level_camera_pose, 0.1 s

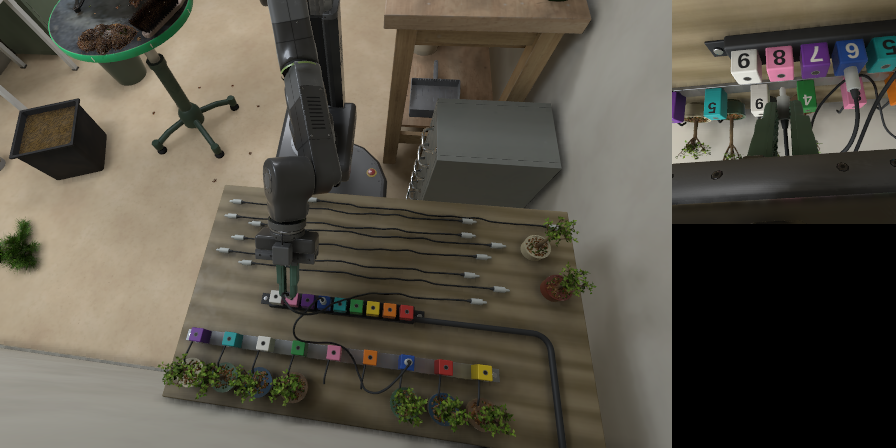R -137 655 156, -8 71 -70, 99 0 -12, 11. Base. Camera 740, -6 91 41, 100 7 0
R466664289492571430599500488011 B500500500

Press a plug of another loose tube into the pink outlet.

R465666289492571430599500488000
